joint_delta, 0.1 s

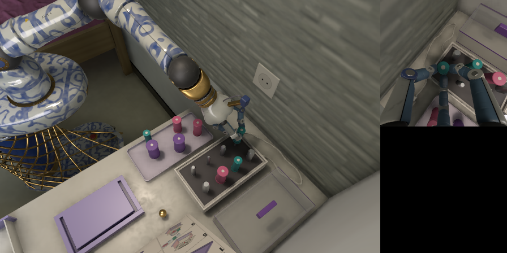R joints -11 68 -72 74 91 49 76, 722 -288 124, 57 -26 -78, -72 -62 -32, 18, tips 0 -19 146, 16 9 146, -11 7 144. Torso joints 447. Base. Camera 543 -632 749, 6 52 -85, 99 -13 0

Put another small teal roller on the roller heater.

R500521509511532486477484t500505498i497494498m500500500 B500500500
